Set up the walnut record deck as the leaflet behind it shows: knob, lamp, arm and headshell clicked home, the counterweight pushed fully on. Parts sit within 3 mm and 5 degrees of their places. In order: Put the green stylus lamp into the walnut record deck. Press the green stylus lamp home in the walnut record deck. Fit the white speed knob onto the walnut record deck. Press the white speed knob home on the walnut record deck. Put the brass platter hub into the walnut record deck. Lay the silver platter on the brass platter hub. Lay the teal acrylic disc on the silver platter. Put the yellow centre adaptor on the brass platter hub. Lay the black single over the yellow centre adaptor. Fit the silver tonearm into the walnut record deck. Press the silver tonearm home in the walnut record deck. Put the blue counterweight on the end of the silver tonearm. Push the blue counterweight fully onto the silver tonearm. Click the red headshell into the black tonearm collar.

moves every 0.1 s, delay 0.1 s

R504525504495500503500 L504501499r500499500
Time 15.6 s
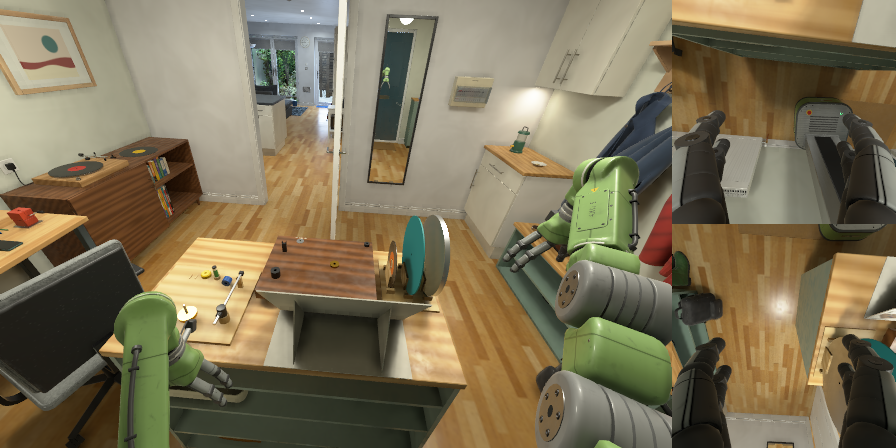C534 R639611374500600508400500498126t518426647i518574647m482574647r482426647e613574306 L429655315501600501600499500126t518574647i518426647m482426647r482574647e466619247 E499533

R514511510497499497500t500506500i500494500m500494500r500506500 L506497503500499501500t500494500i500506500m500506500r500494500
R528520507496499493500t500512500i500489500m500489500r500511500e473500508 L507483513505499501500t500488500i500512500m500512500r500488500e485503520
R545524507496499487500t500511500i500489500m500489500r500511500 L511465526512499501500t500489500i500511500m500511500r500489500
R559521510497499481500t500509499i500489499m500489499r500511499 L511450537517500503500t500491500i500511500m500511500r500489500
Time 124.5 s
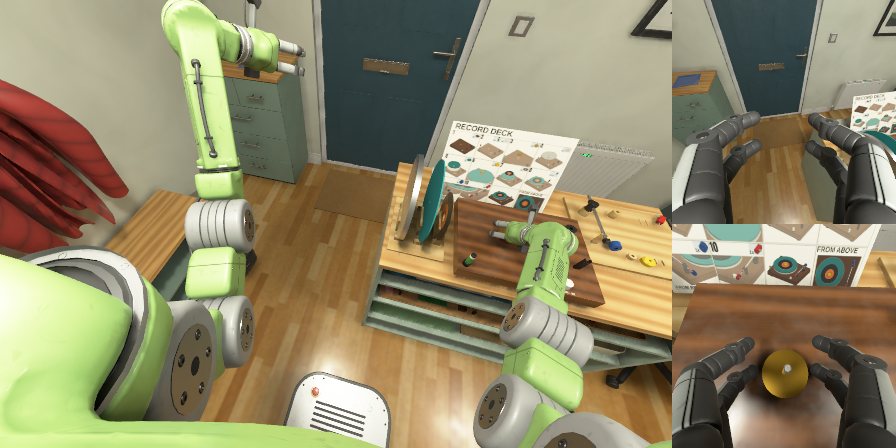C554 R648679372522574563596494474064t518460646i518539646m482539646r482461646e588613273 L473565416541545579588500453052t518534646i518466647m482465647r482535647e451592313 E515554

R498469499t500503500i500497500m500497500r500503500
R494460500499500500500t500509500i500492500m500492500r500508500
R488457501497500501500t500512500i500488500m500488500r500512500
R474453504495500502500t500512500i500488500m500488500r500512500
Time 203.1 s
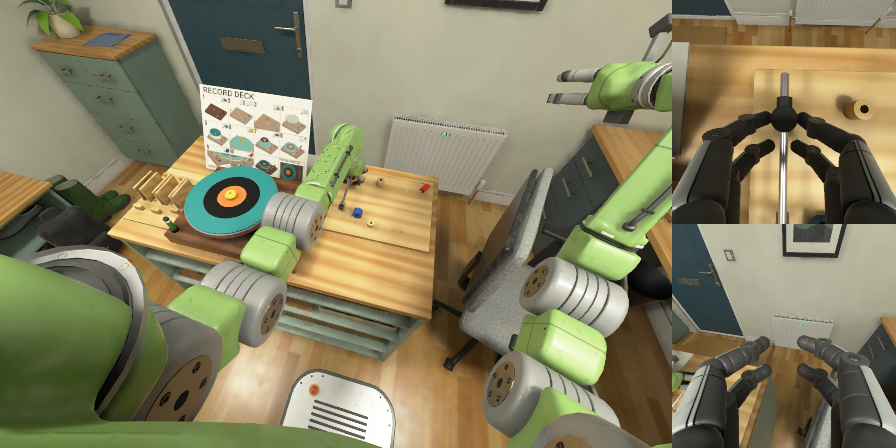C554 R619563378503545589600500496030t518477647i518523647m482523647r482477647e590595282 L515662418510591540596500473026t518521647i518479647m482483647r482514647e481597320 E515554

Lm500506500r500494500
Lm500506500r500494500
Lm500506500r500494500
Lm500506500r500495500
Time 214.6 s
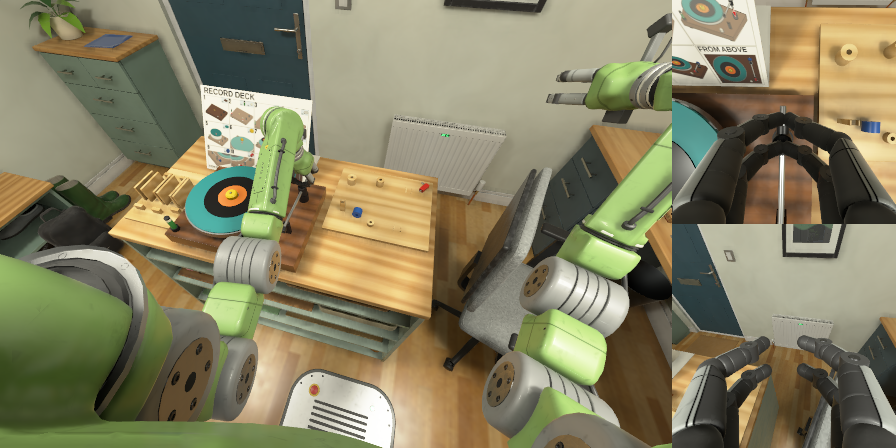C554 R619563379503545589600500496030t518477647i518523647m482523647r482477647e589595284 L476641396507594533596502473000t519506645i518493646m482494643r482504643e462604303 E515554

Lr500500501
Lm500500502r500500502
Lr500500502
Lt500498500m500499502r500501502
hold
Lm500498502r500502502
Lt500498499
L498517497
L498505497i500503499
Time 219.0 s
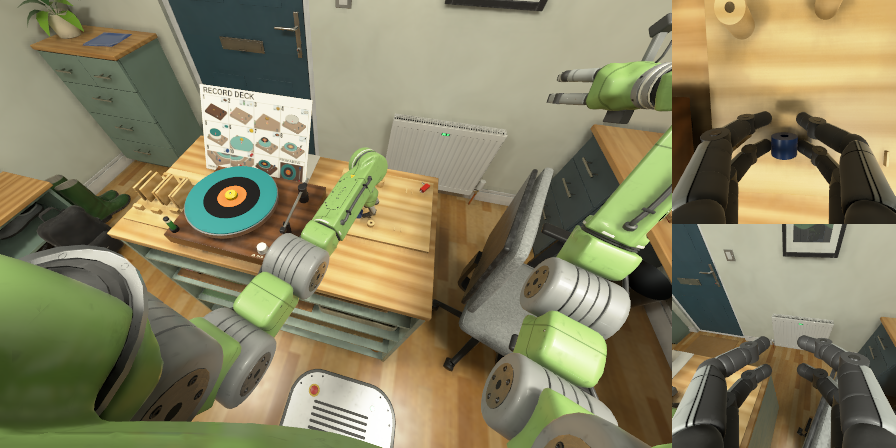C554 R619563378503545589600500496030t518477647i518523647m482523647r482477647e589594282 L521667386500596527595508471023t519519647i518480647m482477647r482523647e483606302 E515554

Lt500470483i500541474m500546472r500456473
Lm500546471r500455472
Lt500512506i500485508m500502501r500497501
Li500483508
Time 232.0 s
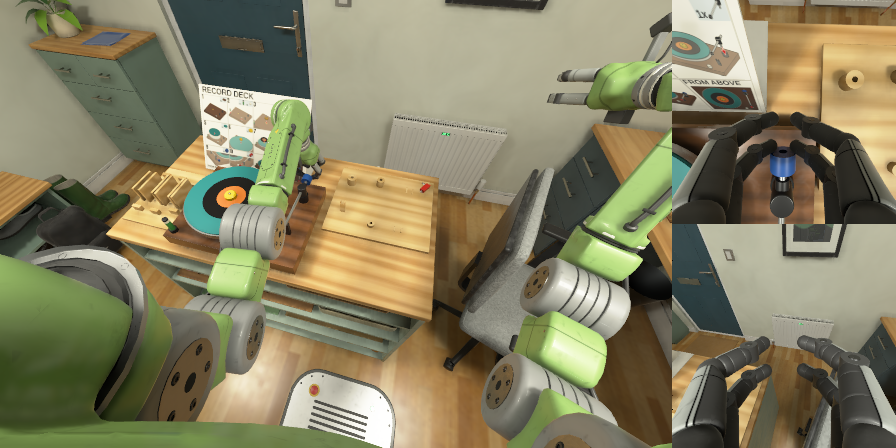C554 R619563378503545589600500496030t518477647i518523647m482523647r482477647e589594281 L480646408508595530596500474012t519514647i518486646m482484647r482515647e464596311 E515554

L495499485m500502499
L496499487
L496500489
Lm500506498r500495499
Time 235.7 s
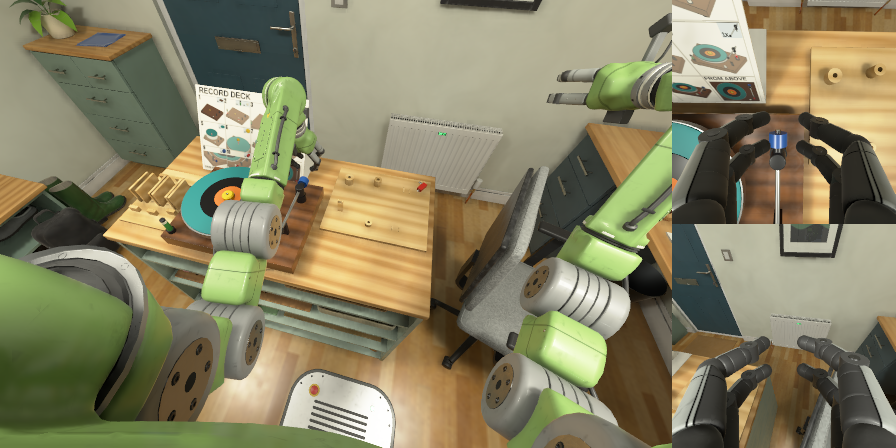C554 R620563378504545589600499496030t518477647i518523647m482523647r482477647e591594282 L479632404508595529596500473031t519524647i518476647m482476647r482523646e465590310 E515554

B502482456
B501478447
B501475439
B501473432
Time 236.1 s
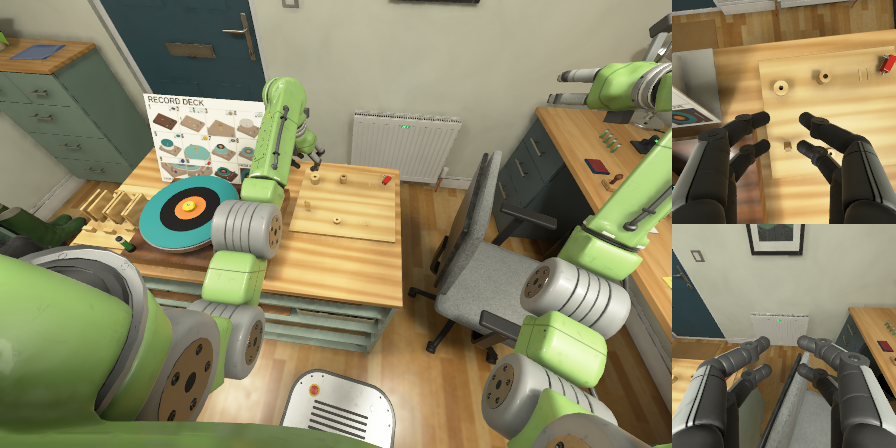C554 R620563378503545589600500496030t518477647i518523647m482523647r482477647e590594281 L479632404508595529596500473032t519524647i518476647m482476647r482524646e464590310 E515554

B502471427
L499499498 B502469423
B501468421
B501468421
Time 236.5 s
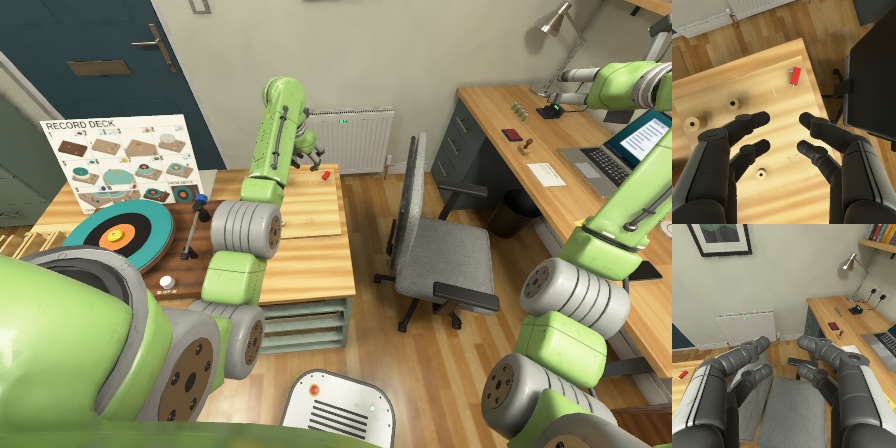C554 R619563378503545589600500497030t518477647i518523647m482523647r482477647e590594281 L479632404508595529596500474032t519524647i518476647m482476647r482524646e464590310 E515554

B501468422
B502470425
B501472430
B501475437
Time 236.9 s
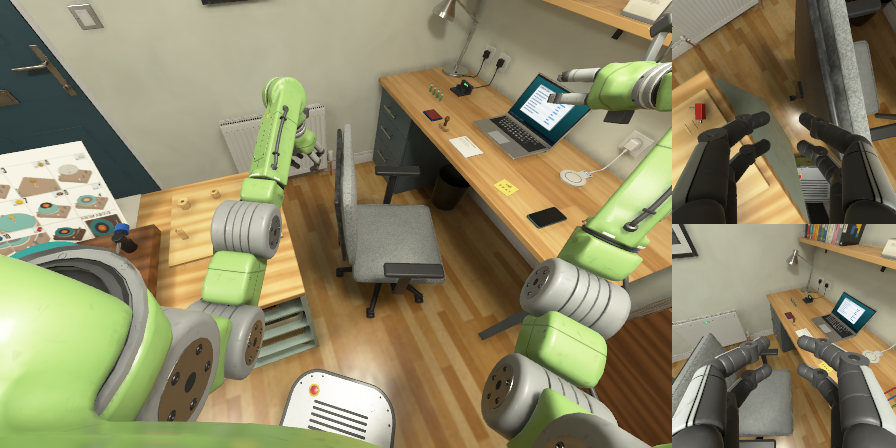C554 R619563378503545589600500497030t518477647i518523647m482523647r482477647e589594282 L478632404508595529596500474032t519524647i518476647m482476647r482524646e463590310 E515554

B501477444
B502481453
B502486464
B501490475
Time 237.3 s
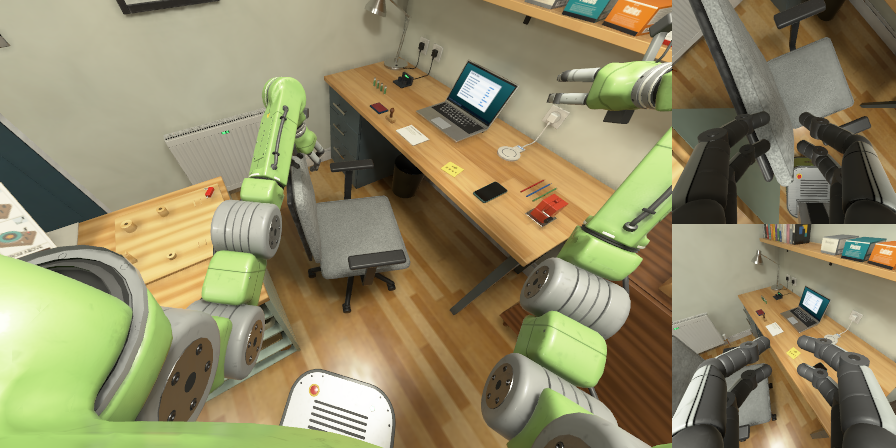C554 R619563378503545589600500497030t518477647i518523647m482523647r482477647e588594282 L478632404508595530596501474032t519524647i518476647m482476647r482524646e463590311 E515554

B500494486
B502499492
B508505484
B517510466
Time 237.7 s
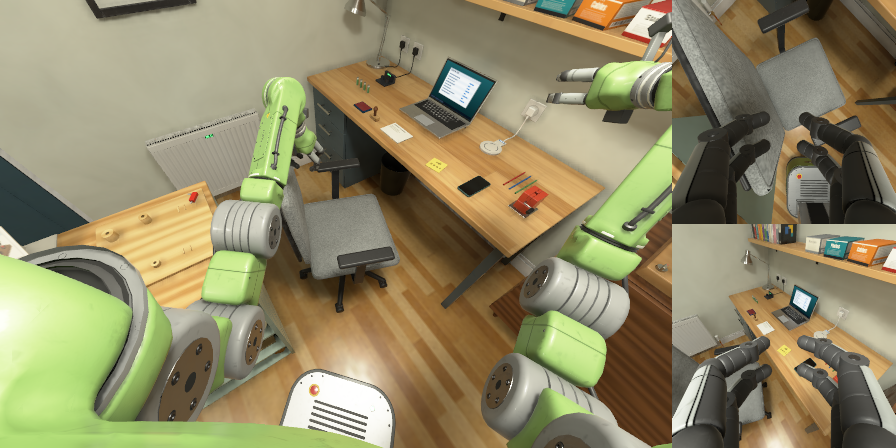C554 R619563378503545589600500497030t518477647i518523647m482523647r482477647e589595283 L478631405508595530596500474032t519524647i518476647m482476647r482524646e463590312 E515554

B525513450
B530515440
B531516438
B528515443
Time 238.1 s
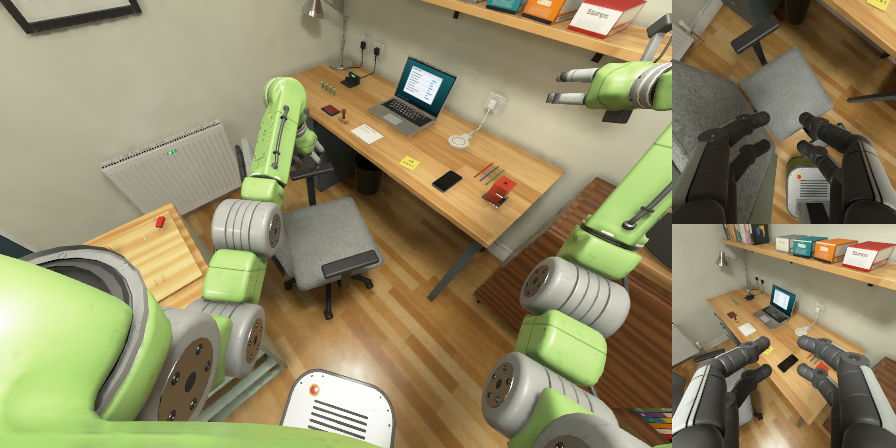C554 R620564379503545589600500496030t518477647i518523647m482523647r482477647e590594282 L479633404508595529596500474032t519524647i518476647m482476647r482524646e464590311 E515554

B522512455
B514507471
hold
hold
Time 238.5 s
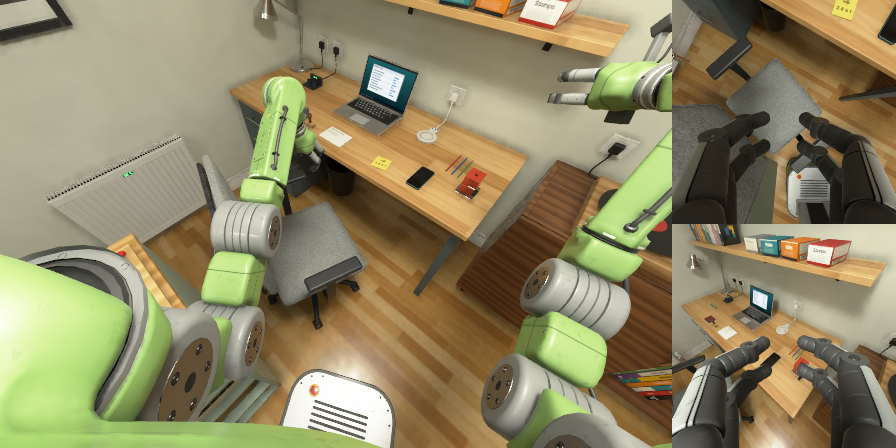C554 R619563377503545589600500497030t518477647i518523647m482523647r482477647e590594280 L478632403508595529596500474032t519524647i518476647m482476647r482524646e464590309 E515554

hold
hold
hold
hold
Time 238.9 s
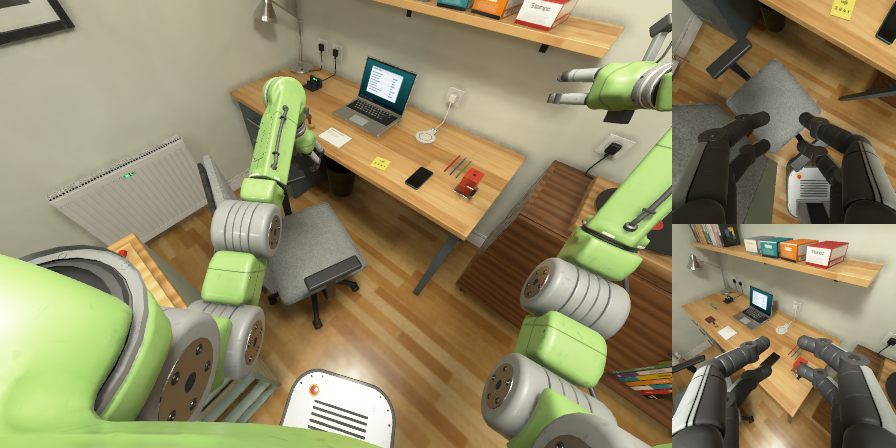C554 R619563378503545589600500497030t518477647i518523647m482523647r482477647e590594283 L478632404508595530596500474032t519524647i518476647m482476647r482524646e464590311 E515554

hold
hold
hold
hold
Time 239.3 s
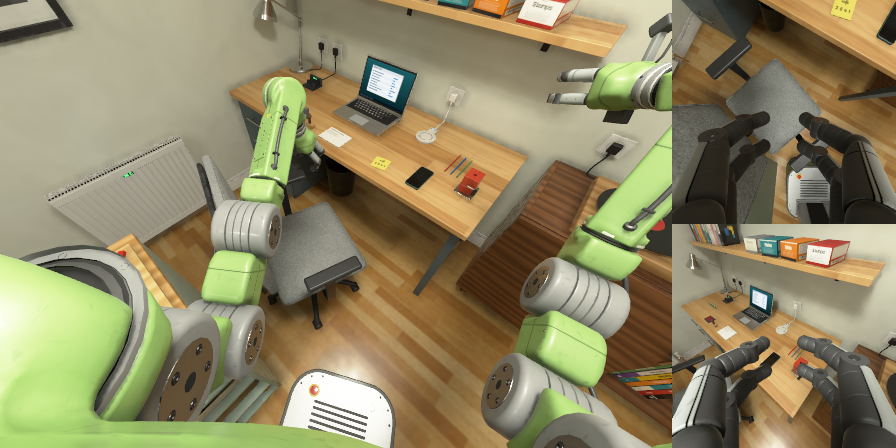C554 R619563378503545589600500496030t518477647i518523647m482523647r482477647e589594282 L478632404508595529596500474032t519524647i518476647m482476647r482524646e464590310 E515554

L492495504501508505500
L482491512502517511500
L468489517503524514500
L455491518502527515500
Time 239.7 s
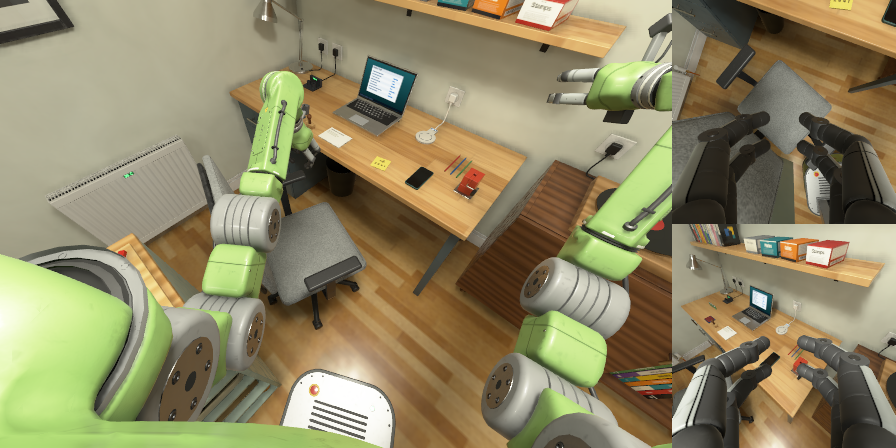C554 R619563378503545589600500496030t518477647i518523647m482523647r482477647e589594282 L468629410501595531585516449032t519524647i518476647m482476647r482524646e462588314 E515554

L443493516501528515500
L437496512500526513500
L435499507498525512500
L436500503497524512500
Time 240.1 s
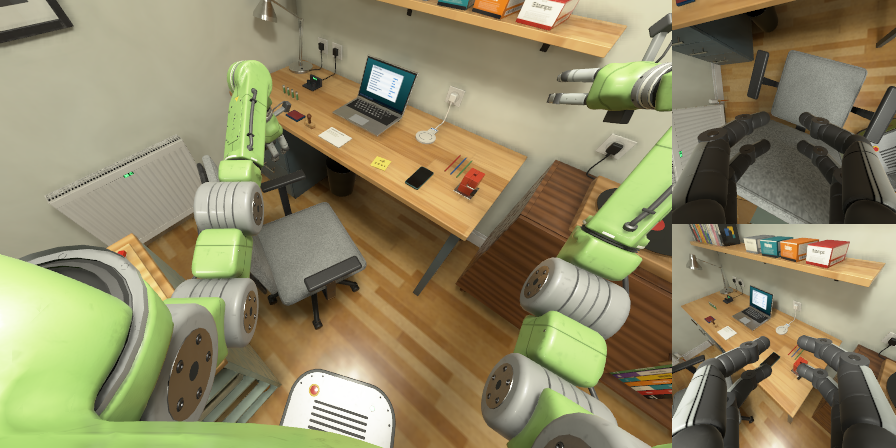C554 R619563378503545589600500497030t518477647i518523647m482523647r482477647e590594282 L445628415496595530559527424032t519524647i518476647m482476647r482524646e453586320 E515554

L436502499496525511500
L437503495496525511500
L437503490495525510500
L438504485494524510500
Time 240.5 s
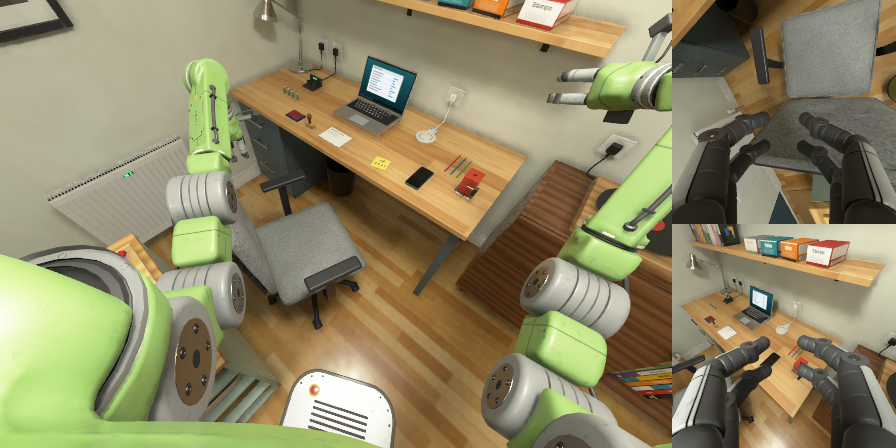C554 R619563378503545589600500497030t518477647i518523647m482523647r482477647e590594282 L418629413491596526523527406032t519524647i518476647m482476647r482524646e440585323 E515554

Re500500500 L439505481494524509500e472504500
L440506478494525508500
L441507474493525508500
L444508470492525507500
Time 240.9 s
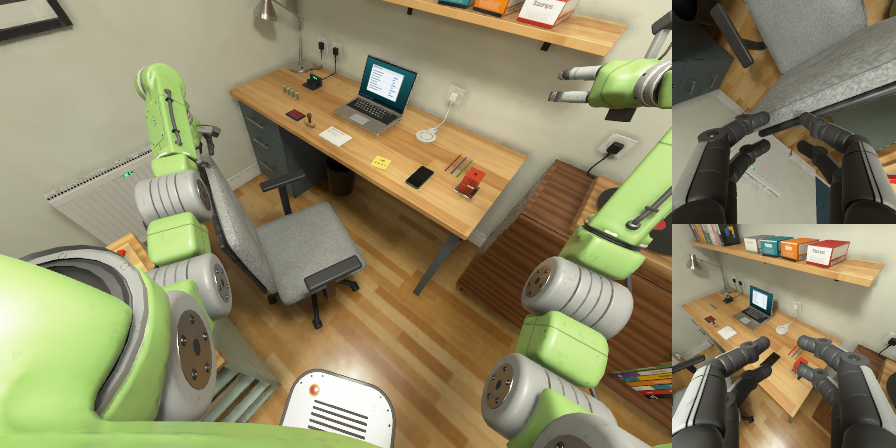C554 R619562378503545589600500497030t518477647i518523647m482523647r482477647e590593282 L392631404488597520484518403032t519524647i518476647m482476647r482524646e428585321 E515554

L447511466492525506500
L450512463492525505500
L453513459492525504500
L456513456492525503500
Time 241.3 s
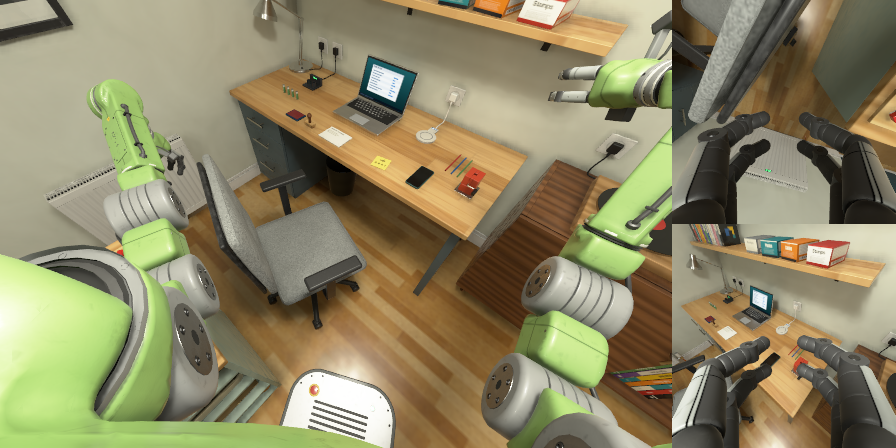C554 R619562378503545589600500497030t518477647i518523647m482523647r482477647e590593282 L369637389488598513449505414032t519524647i518476647m482476647r482524646e418588316 E515554

L459515453492525502500
L462516451492525501500
L466518449491525499500
L469520448492525498500
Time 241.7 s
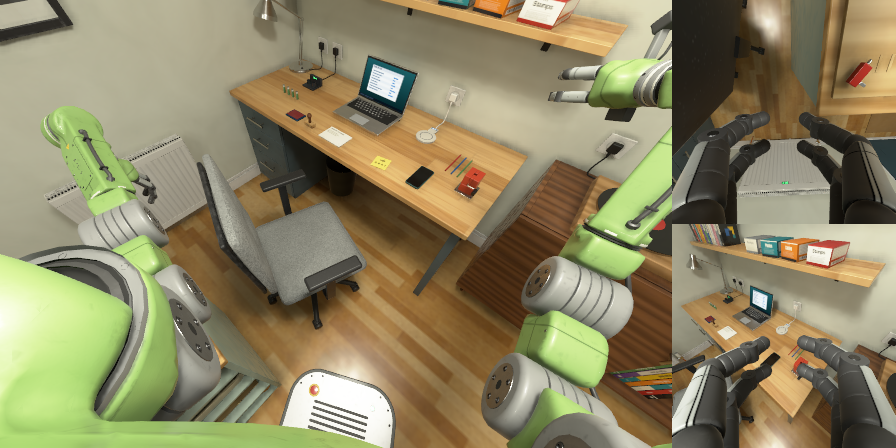C554 R620562378503545589600500497030t518477647i518523647m482523647r482477647e590593282 L352644368491599505421496439032t519524647i518476647m482476647r482524646e409593308 E515554

L472523448493524496500
L474526450493523494500
L479522459494519494500
L486517470495514496500
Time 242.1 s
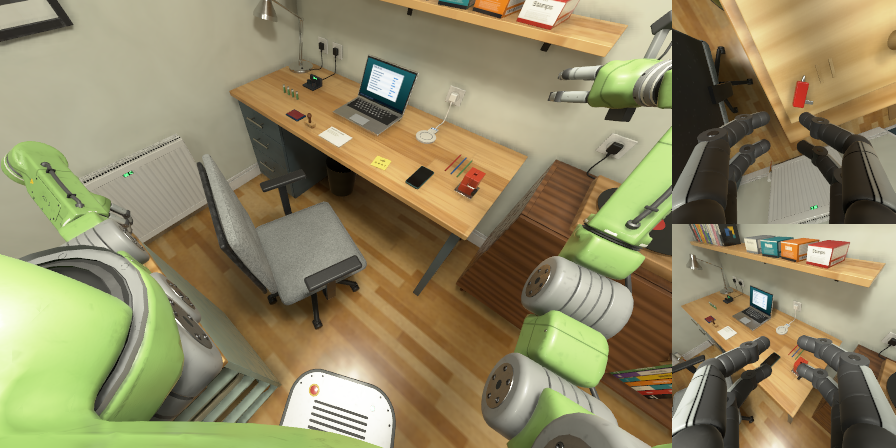C554 R620562378503545589600500497030t518477647i518523647m482523647r482477647e590593282 L341655348500600497405499469032t519524647i518476647m482476647r482524646e401596300 E515554

L493508483497508498500
hold
hold
hold
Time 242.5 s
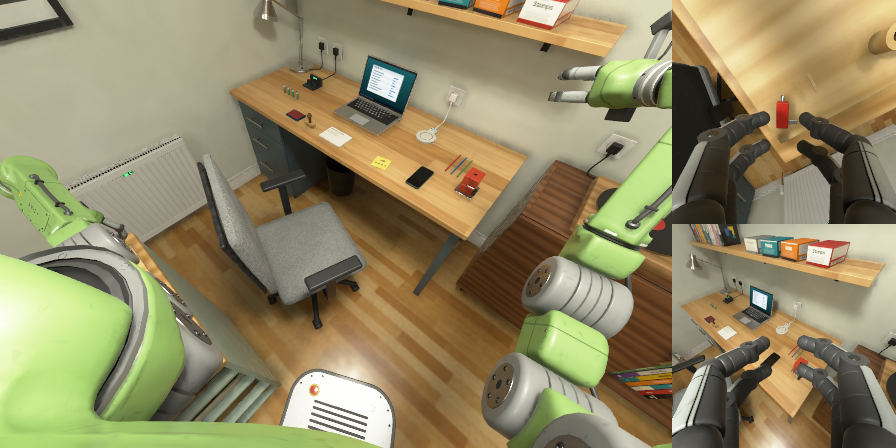C554 R620562378503545589600500496030t518477647i518523647m482523647r482477647e590593282 L339657344502600495403500475032t519524647i518476647m482476647r482524646e399596299 E515554

L501499499
hold
hold
hold
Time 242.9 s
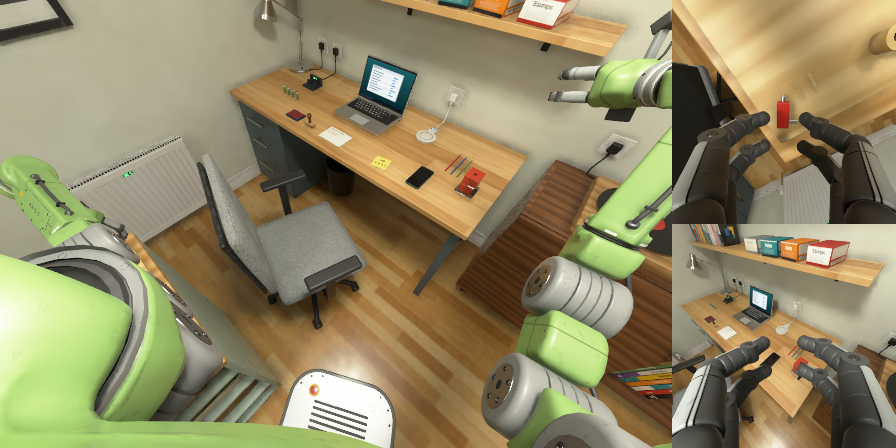C554 R620562378503545589600500496030t518477647i518523647m482523647r482477647e590593282 L339657344501600495403500475032t519524647i518476647m482476647r482524646e399596299 E515554

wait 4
L502499499
hold
hold
hold
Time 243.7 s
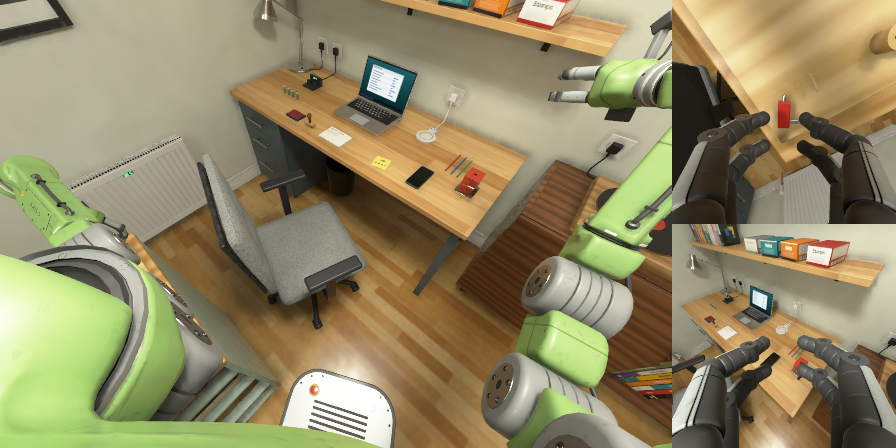C554 R620562378503545589600500496030t518477647i518523647m482523647r482477647e590593282 L340657344501600495403500475032t519524647i518476647m482476647r482524646e400596299 E515554

L501507499e501497501
L502515499
L502517499
L501514499
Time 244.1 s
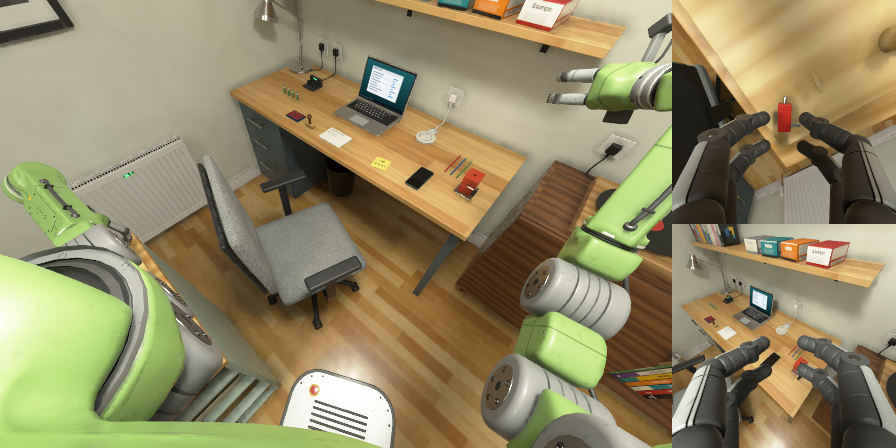C554 R620563378503545589600500496030t518477647i518523647m482523647r482477647e590594282 L340664344502600494403500475032t519524647i518476647m482476647r482524646e400598299 E515554

L500511499
L501511499
L501506499
hold
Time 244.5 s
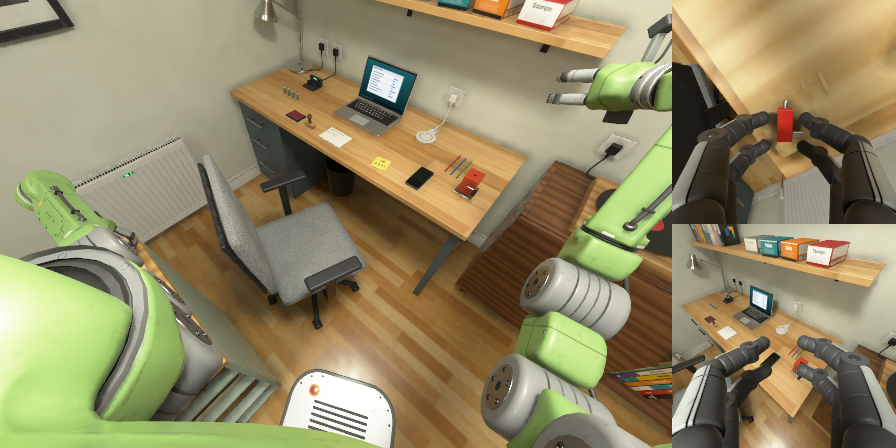C554 R620563378503545589600500497030t518477647i518523647m482523647r482477647e590594282 L340669344502600494403500475032t519524647i518476647m482476647r482524646e400599299 E515554

hold
L501499498t500497500i500503500m500503500r500498500
Lt500495500i500505500m500505500r500495500
Lt500495500i500505500m500505500
Lt500495500i500505500m500505500r500495500
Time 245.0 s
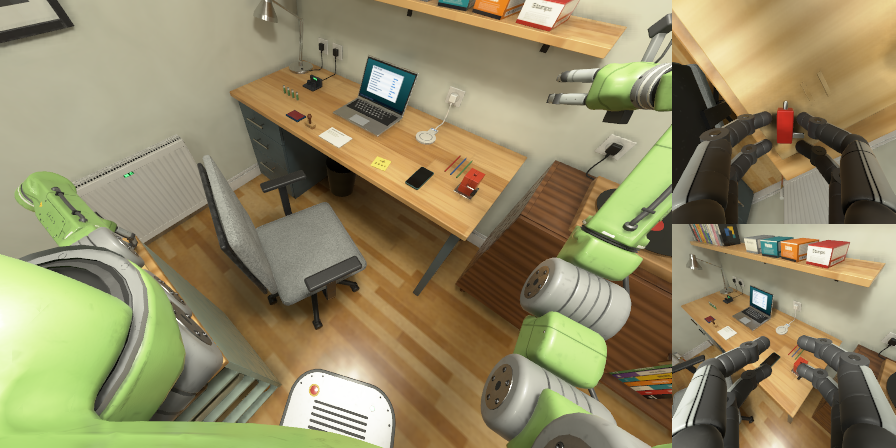C554 R620563378503545589600500496030t518477647i518523647m482523647r482477647e590594282 L340669344501600495403500475023t519520647i518480647m482480647r482520646e400599299 E515554

Lt500495500i500505500m500505500r500495500
Lt500495500i500505500m500505500r500495500
Lt500495500i500505500m500505500r500495500
Lt500499500i500501500m500505500r500495500
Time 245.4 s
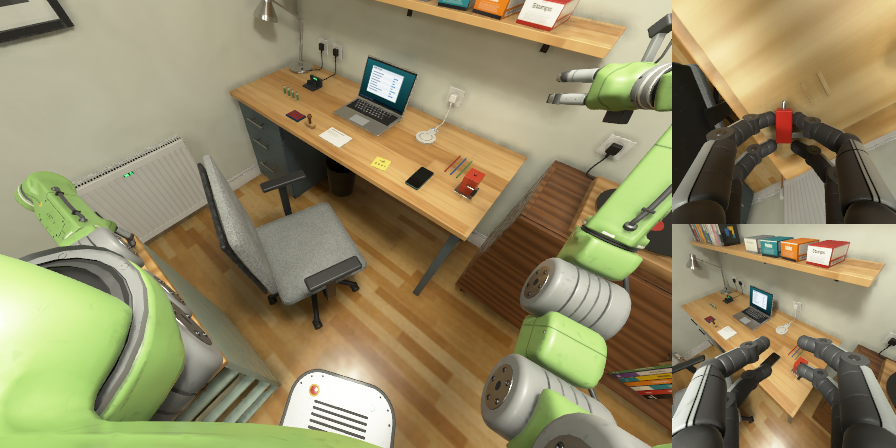C554 R620563378503545589600500496030t518477647i518523647m482523647r482477647e590594282 L340669344501600495403500475015t519515647i518484647m482486647r482515647e400599299 E515554

Lt500500499i500500499m500505500r500495500
Li500500499m500505500r500495500
Lm500505500r500495500
Lm500506500r500495500
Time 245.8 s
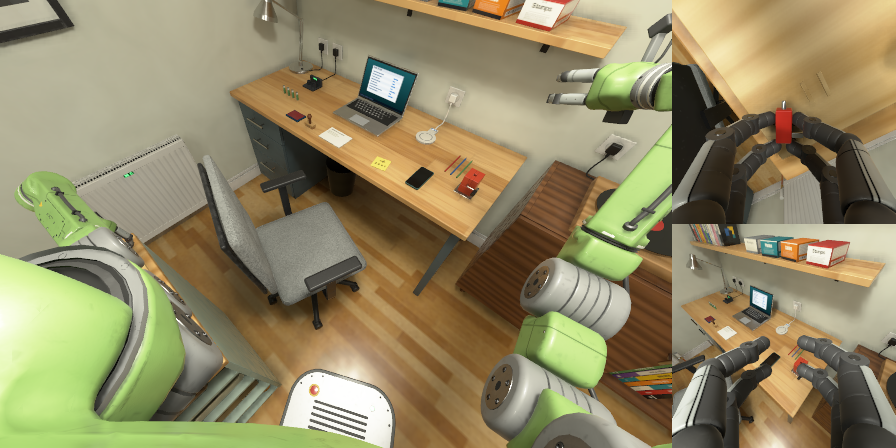C554 R620563378503545589600500496030t518477647i518523647m482523647r482477647e590594282 L340669344501600495403500475017t519516647i518483647m482491647r482509647e400599299 E515554

Lr500495500
Lt500497499i500505498m500504498r500497498
Lt500493498i500510497m500509495r500491496
Lt500490496i500515494m500514492r500486492
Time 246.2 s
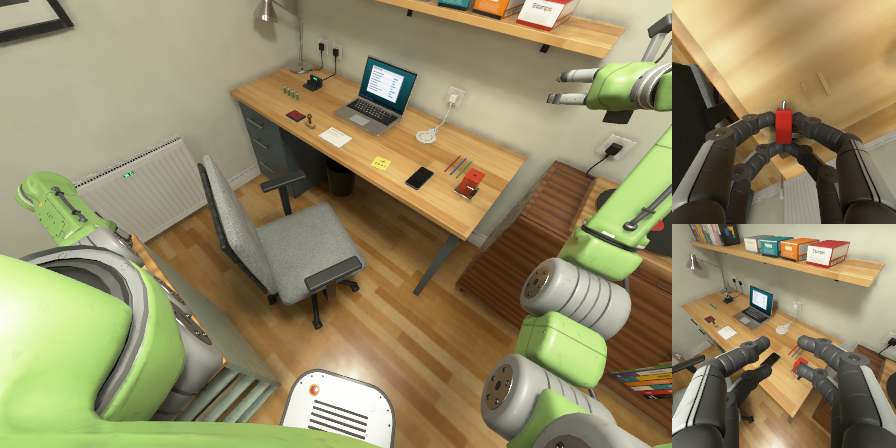C554 R620563378503545589600500496030t518477647i518523647m482523647r482477647e590594282 L340669344501600495403500475014t519515646i518484646m482494646r482507646e400599299 E515554

Lt500490496
Lt500490496i500515494m500513493
hold
Li500514495
hold
L501497499
L502486498501499500500
L505474496501496501500
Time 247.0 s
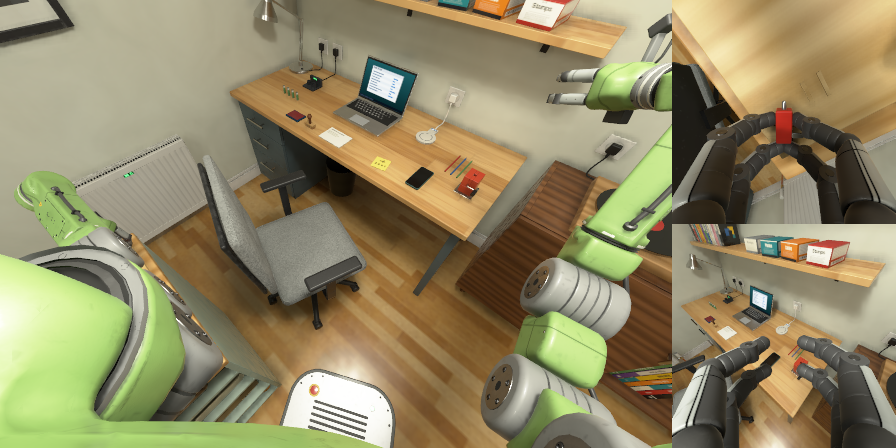C554 R620563378503545589600500496030t518477647i518523647m482523647r482477647e590594282 L340667344501600495403500475013t519514646i518485646m482495646r482506646e400599299 E515554

L513466492502485501500
L520463488502474500500
L517464490501468498500
L511466495500466496500
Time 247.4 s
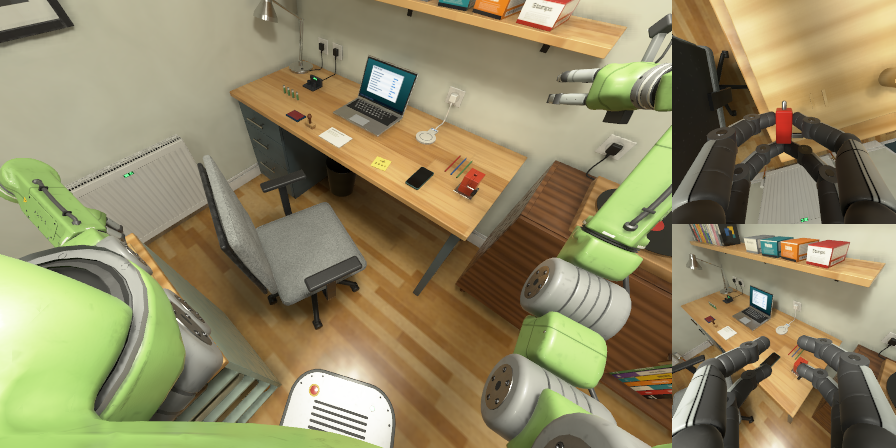C554 R620563378503545589600500496030t518477647i518523647m482523647r482477647e590594282 L346652341501600498416500445013t519514646i518485646m482495646r482506646e405598295 E515554

L507467498500465495500e497475501
L506467498499464496500
L505466496498464497500
L505465494498464498500e499477498
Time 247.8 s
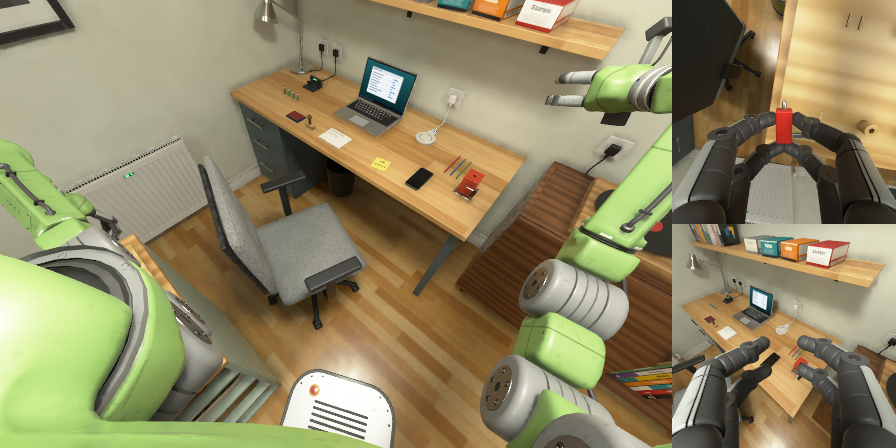C554 R620564378503545589600500496030t518477647i518523647m482523647r482477647e590595281 L349639340507600500456503410013t519514646i518485646m482495646r482506646e405588294 E515554

Re500501501 L503464493498465500500e500482498
Re500501502 L501465492498466501500e500482498
L500471493499472501500
L500479495499479501500e499490499
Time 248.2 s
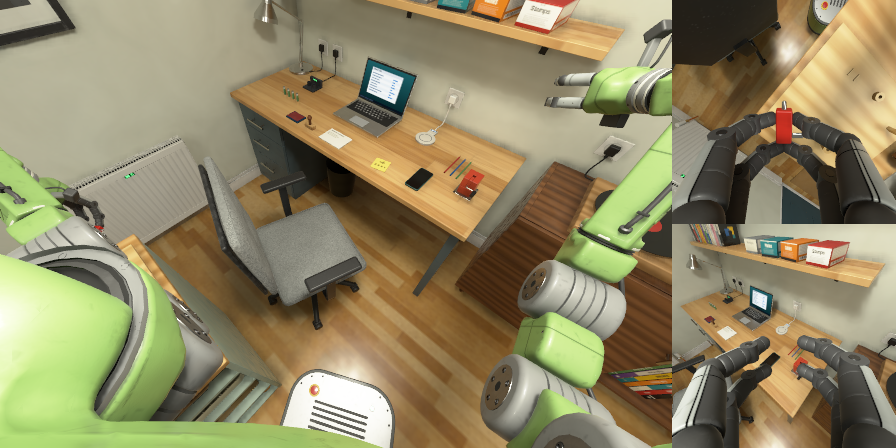C554 R620565378503545589600500496030t518477647i518523647m482523647r482477647e590596282 L349626338506600501502501400013t519514646i518485646m482495646r482506646e405581292 E515554

L500488497499488500500
hold
hold
L501500498500500500500
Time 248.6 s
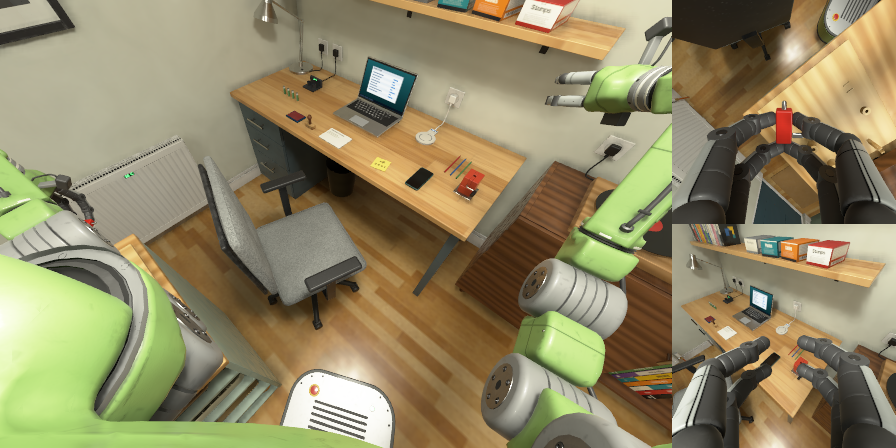C554 R620564378503545589600500497030t518477647i518523647m482523647r482477647e590595282 L349622337506600500513500401013t519514646i518485646m482495646r482506646e405579292 E515554

hold
B499498506
B496495516
B493490527
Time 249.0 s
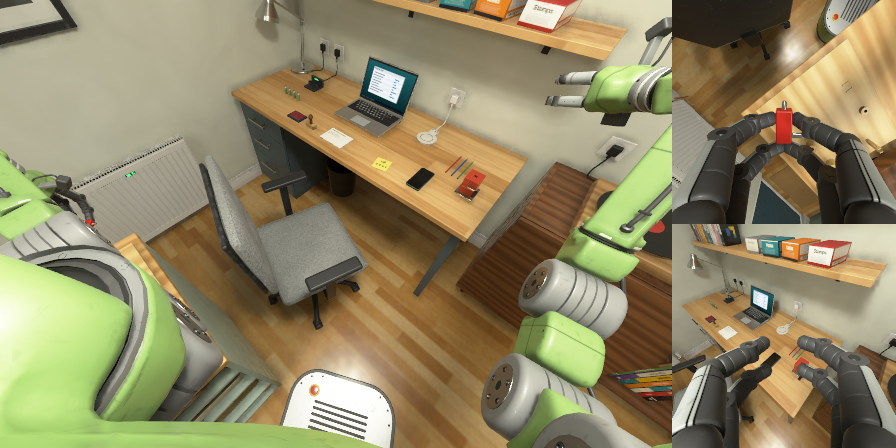C554 R620564378503545589600500497030t518477647i518523647m482523647r482477647e590595281 L349622337505600500513499401013t519514646i518485646m482495646r482506646e406579292 E515554

B491487537
B489483548
B487480556
B485477563
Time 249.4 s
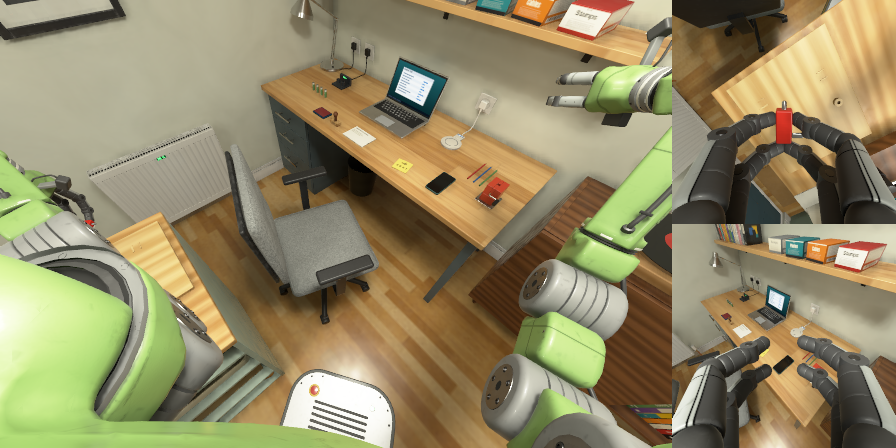C554 R620564378503545589600500497030t518477647i518523647m482523647r482477647e591595282 L349622337506600500513500401013t519514646i518485646m482495646r482506646e406579292 E515554

B484475570
R501500499 B483474575
B483473578
B482472579
